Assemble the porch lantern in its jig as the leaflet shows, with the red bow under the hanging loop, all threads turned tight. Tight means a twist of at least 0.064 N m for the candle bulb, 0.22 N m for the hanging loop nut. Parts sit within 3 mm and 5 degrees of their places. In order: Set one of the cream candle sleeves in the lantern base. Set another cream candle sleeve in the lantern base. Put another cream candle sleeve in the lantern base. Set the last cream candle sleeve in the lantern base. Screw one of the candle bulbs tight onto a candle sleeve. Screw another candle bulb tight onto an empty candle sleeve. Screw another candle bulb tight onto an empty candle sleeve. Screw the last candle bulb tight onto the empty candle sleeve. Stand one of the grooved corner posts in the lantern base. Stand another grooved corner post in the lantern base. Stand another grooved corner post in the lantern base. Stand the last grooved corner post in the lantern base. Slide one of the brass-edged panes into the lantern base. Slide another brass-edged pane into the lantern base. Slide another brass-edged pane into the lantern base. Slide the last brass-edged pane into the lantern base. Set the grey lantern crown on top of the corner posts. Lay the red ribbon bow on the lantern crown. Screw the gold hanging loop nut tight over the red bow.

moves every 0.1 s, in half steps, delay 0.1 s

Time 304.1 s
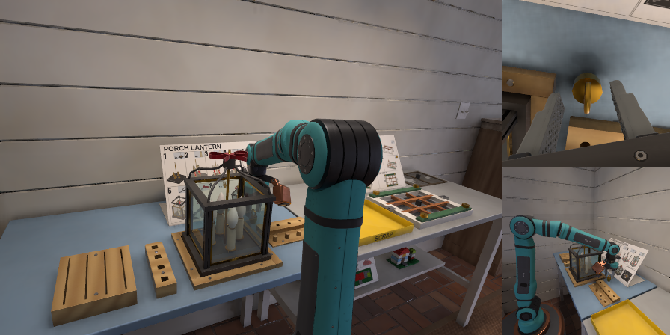C519 R512632499500600500565500576048

R500526496
R500510496500500500476
hold
hold
hold
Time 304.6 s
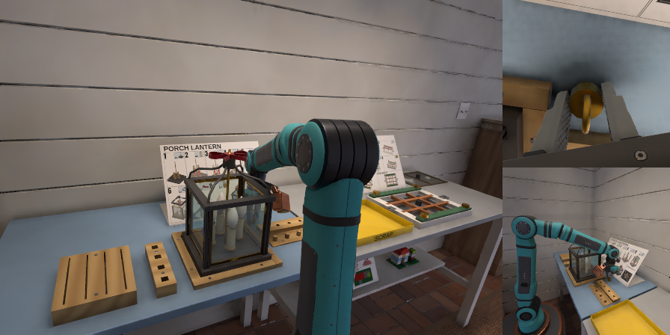C519 R512637499500600500565500576031

R500492498
R500470498500498500500
R500442500500492500490
R500416502500472500500
R498402506500452500500
R497398510502434500500
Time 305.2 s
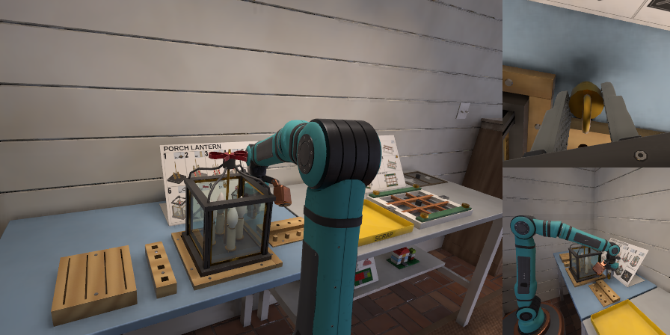C519 R512630499500600500561500579031

R497400512502426500500
R497402512502422500500
R497402510500422500500
R495404508500422500500
R494406504500422500500
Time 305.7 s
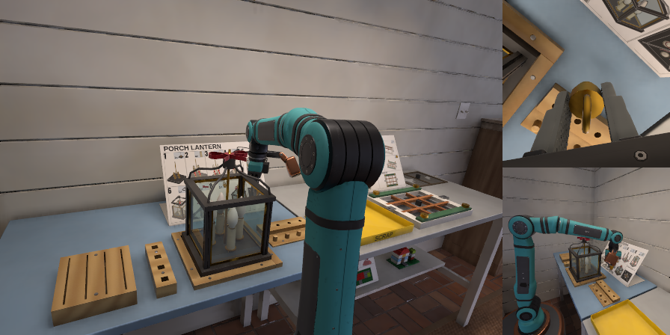C519 R511608502500600500510500599031

R494412498502422500500
R496416494502422500500
R495422488500420500500
R493426484500420500500
R492432478500422500500
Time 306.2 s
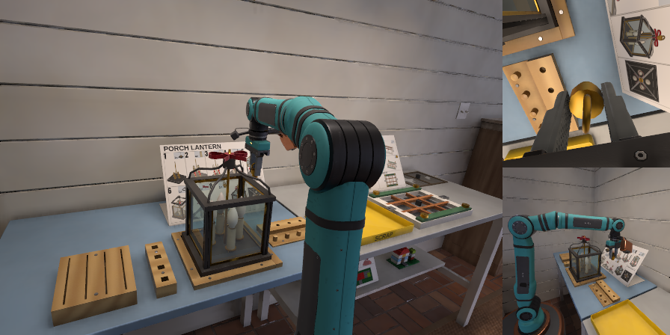C519 R510589502500600500452500588031

R492436472500422500500
R494440466500422500500
R493444464500422502500
R491446461500422502500
R491448461500422502500
